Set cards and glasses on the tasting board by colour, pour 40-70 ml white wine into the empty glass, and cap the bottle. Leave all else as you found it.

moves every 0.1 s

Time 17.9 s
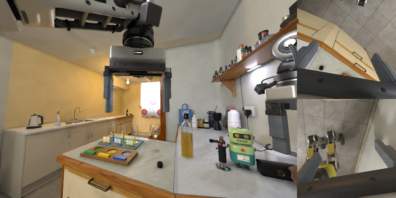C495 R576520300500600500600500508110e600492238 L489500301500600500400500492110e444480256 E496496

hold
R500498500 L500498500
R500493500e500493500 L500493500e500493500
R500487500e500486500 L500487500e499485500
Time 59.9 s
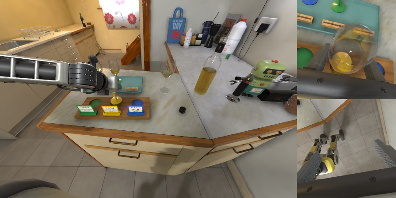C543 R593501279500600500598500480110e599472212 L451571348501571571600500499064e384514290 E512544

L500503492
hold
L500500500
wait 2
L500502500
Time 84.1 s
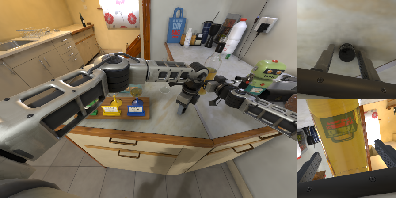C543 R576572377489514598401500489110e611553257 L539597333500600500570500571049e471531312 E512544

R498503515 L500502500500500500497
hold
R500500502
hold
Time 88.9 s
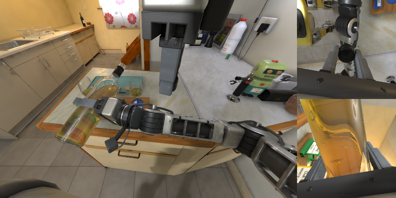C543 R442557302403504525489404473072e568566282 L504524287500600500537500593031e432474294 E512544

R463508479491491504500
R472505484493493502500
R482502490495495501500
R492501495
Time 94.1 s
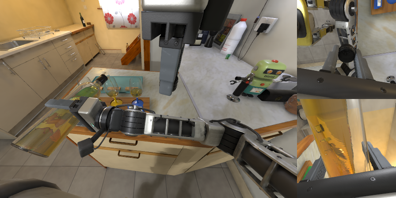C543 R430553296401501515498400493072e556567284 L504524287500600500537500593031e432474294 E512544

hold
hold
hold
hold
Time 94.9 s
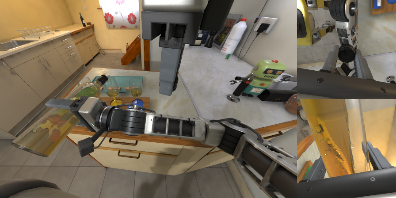C543 R431553296401501515498400494072e556567284 L504524287500600500537500593031e432474294 E512544

hold
hold
hold
R500497500
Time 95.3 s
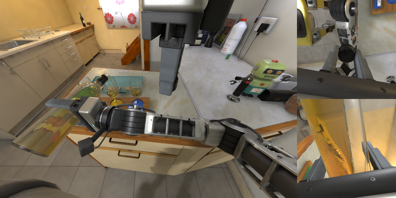C543 R431553296401501515498400494072e556567284 L504524287500600500537500593031e432474294 E512544

hold
hold
hold
R500498499500499500500
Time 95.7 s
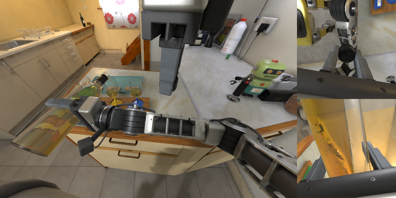C543 R431552296401501515498400494072e556567284 L504524287500600500537500593031e432474294 E512544

hold
hold
hold
hold
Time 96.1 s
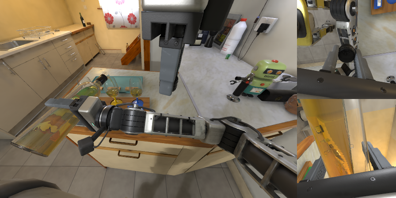C543 R431552296401501514498400494072e556566285 L504524287500600500537500593031e432474294 E512544

hold
hold
hold
hold
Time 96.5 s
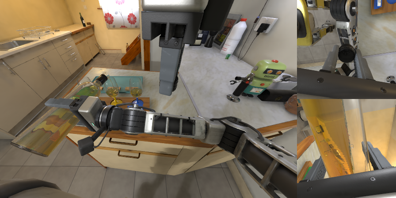C543 R431552296401501514498400494072e556566285 L504524287500600500537500593031e432474294 E512544

hold
hold
R500501499501500500500
R500503499503500499500
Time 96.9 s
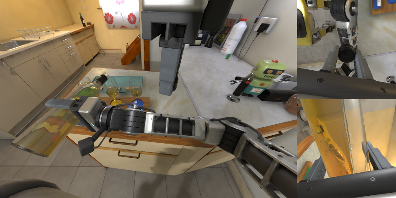C543 R430553296401501514498400493072e556566285 L504524287500600500537500593031e432474294 E512544

R501507500505500499500
R501509501506500499500
R501510501506501498500
R500508500506500498500
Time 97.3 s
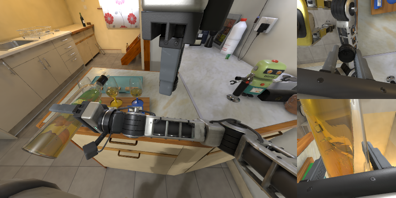C543 R431557296401502515495401485072e556567284 L504524287500600500537500593031e432474294 E512544

R500504500
R501500500501500500500
hold
hold
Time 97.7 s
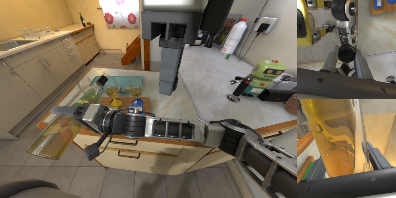C543 R431558296401502515495402483072e557567284 L504524287500600500537500593031e432474294 E512544

R500498500
hold
hold
hold
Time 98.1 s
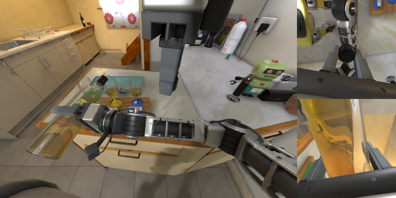C543 R431558296401502515495402483072e557567284 L504524287500600500537500593031e432474294 E512544

hold
hold
R505500502503501499500
R511501505506502498500
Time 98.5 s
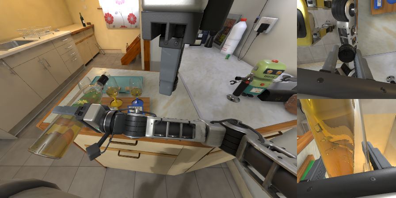C543 R432559297401503516494402480072e557567284 L504524287500600500537500593031e432474294 E512544

R518502509510503497500
R524503512513504496500
R530502513515505495500
R534500513516505494500
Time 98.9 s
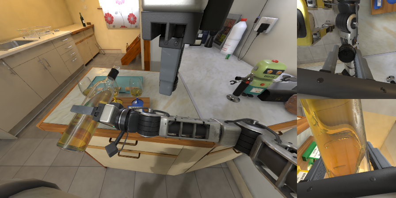C543 R441560301403505522487408464072e567565283 L504524287500600500537500593031e432474294 E512544

R535498512516505494500
R535498511516506493500
R536497511516506493500
R537496510516505493500e532490489
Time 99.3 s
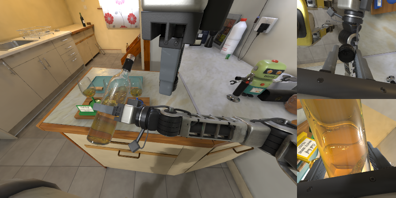C543 R459560307406509533472423442072e580561281 L504524287500600500537500593031e432474294 E512544

R538496510515505492500e532489487
R538495509515506492500e531486487
R538495509516506492500e530484486
R538497510515506491500
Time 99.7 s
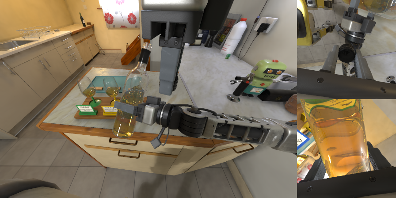C543 R475558311411511543459443429072e594555275 L504524287500600499537500593031e432474294 E512544

R538499511515506491500
R539500512515506491500 L500499500500499500500
R539501512515505490500 L502494505500498500500e501494495
R539503513514506490500 L504488510500497500500e503489489
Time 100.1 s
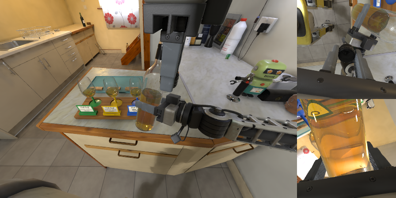C543 R490559315415513552447464423072e606549266 L504523288500600499536500593031e432473293 E512544

R538506515514506490500 L507482517500495500500e507486485
R537509517513506490500 L509478524501493500500e512489488
R534510517512505490500 L512476532501492500500e518495496
R529511516511505491500 L515480538501491500500e524499501
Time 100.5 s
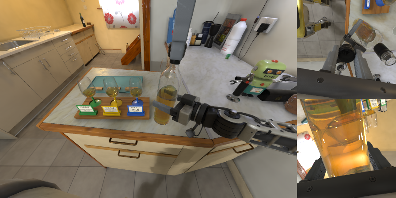C543 R507564323423514562436491423072e613547256 L509513301500600500525500597031e437469289 E512544

R522509513508504493500 L517488542500490500500e528499499
R515506508505502496500 L517495543501491500500e530502501
R507502504503501498500 L515500538501492500500
L512504531501494500500
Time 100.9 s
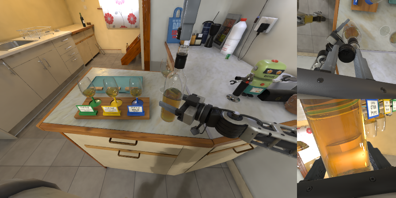C543 R513566326426514566434500425072e614549252 L516511318500600500513501599031e449470290 E512544

L507509520501496500500
L503511508
L501507501
R500498499 L500502500
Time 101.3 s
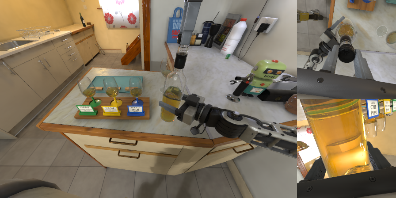C543 R512566326426514566434500425072e614549252 L517514322500600500510500599031e453473293 E512544

hold
hold
L500500499
L501502498
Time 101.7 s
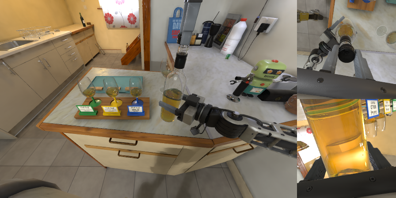C543 R512566326426514566434500425072e614549252 L517514322500600500510500599031e452473293 E512544

L502504498
L502505499
L501505499
L500505499
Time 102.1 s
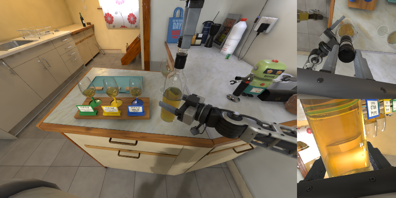C543 R513567326426514566434500425072e614549252 L518516321500600500510500599031e453473293 E512544

L500506499
L500507500
L499505500
L499505499
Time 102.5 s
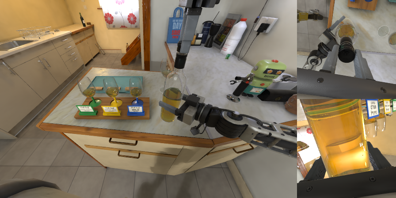C543 R512566326426514566434500425072e614549252 L518519321500600500510500599031e452474294 E512544

L500505499
L500506500
L500505500500500500500
R500497499 L500499499
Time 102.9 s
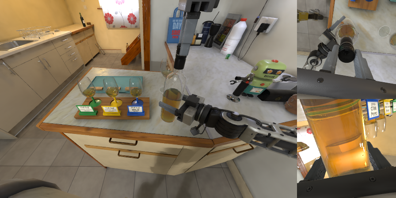C543 R512567326426514566434500425072e614549252 L518520321500600500510500599031e451474294 E512544

L500498499
hold
R500499500
R500499500
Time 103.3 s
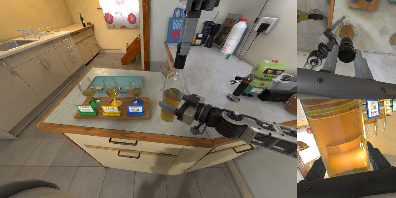C543 R512567326426514566434500425072e614549252 L518520321500600500510500599031e452474294 E512544

hold
L500500500500502500500
L500501500500508500500
L500502500500518500500
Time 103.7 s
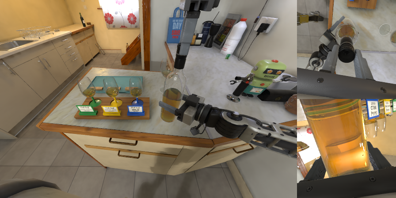C543 R513567326426514566434500425072e614549252 L518520321500600500515500599031e452474294 E512544

L499501500500533500500
L499501499501546500500
L500501499501551500500
L500501500500552500500
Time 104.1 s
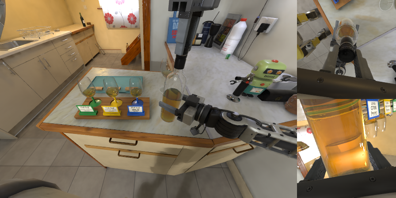C543 R513567326426514566434500425072e614549252 L518520321500600500576500565031e451478298 E512544

L500501500500552500500
L500501500500552499500
L500500500500552499500
L500500500500552500500
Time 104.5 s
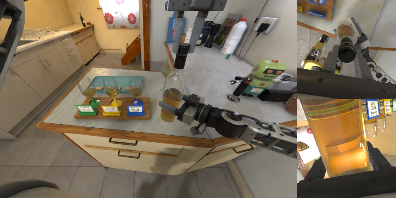C543 R513567326426514566434500425072e614549252 L518520321500600500600500494031e451482302 E512544

L500501500501552499500
L500501499501552499500
L500500500500552500500e500506504
L500500500500552500500
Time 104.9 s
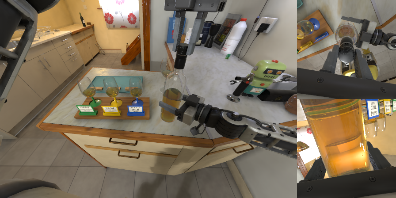C543 R513567326426514566434499425072e614550252 L518520321500600500567500426031e451486304 E512544

L501500499500552499500e499501500
L500501499500552499500
L500500499500552500500e500498499
L500500500500552500500
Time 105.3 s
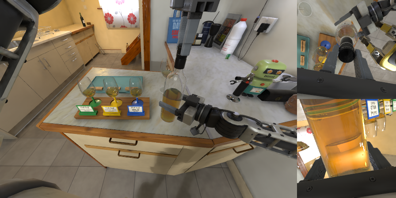C543 R513567326426513566434500425072e614550252 L518520321500600500496500400031e451486305 E512544

L501500499500552499500e500499499
R500499499500500499500 L500501500500552499500e500499499
L500500499500552500500e500500500
L500500499500552500500e500499500
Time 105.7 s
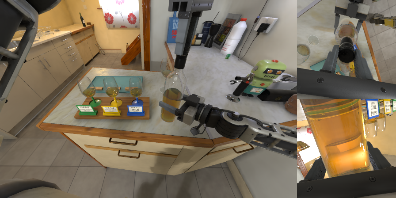C543 R513567326426513566434500425072e614549252 L518520321500600500427500432031e451486305 E512544

L500500499500552500500
L500500500500552500500e500499499
L500500500500552500500
L500500499500551500500e500499499
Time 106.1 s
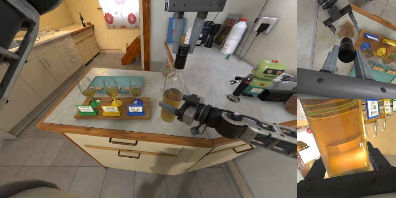C543 R513567326426514566434500425072e614549252 L518520321500600499400500502031e451487305 E512544

L500500499500552500500e500499499
L500499499500552500500
L500499500500552500500
L500500500500549500500
